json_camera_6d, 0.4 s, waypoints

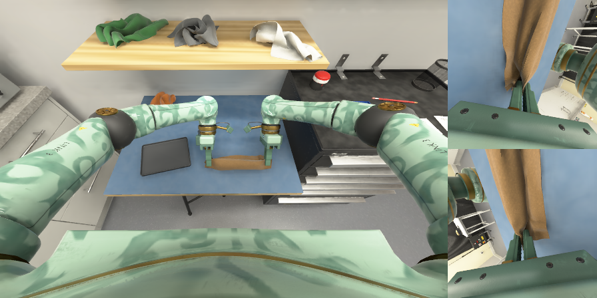R 175 52 603, 1 94 33, -1 -33 94, 6. L -60 55 602, 1 94 33, 0 33 -94, 4. Base. Head 0 58. Camera 1382, 0 -53 -85
{"right": {"position": [0.175, 0.052, 0.603], "rotation": [-1.000, 0.008, -0.003, -0.005, -0.330, 0.944], "gripper": 0.006}, "left": {"position": [-0.060, 0.055, 0.602], "rotation": [1.000, -0.005, -0.003, -0.001, 0.331, -0.944], "gripper": 0.004}, "base": [0.000, 0.000, 0.000], "head": [-0.001, 1.013]}

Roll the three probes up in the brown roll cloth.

{"right": {"position": [0.174, 0.048, 0.606], "rotation": [-1.000, 0.007, -0.004, -0.006, -0.226, 0.974], "gripper": 0.007}, "left": {"position": [-0.060, 0.051, 0.607], "rotation": [1.000, -0.007, -0.004, -0.002, 0.225, -0.974], "gripper": 0.000}, "base": [0.000, 0.000, 0.000], "head": [-0.001, 1.012]}
